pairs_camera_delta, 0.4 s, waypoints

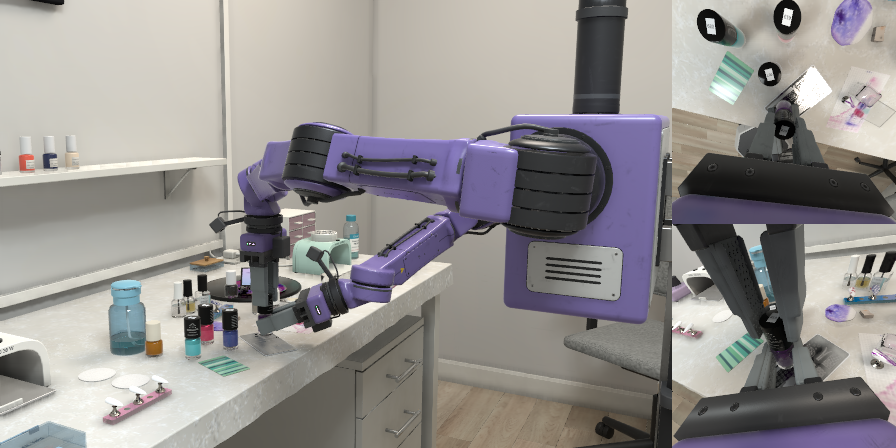R -129 183 1239, -93 36 10, 5 -15 99, 26. L -130 134 1231, 0 99 16, 37 -15 92, 27. Camera 423, 0 -99 -16

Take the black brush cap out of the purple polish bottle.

R: position x=-1 y=+0 z=+1 rotation rx=+0.2 ry=+0.0 rz=+0.1 grip=-9 | L: position x=+0 y=+0 z=+0 rotation rx=-0.5 ry=-55.9 rz=-8.8 grip=-27
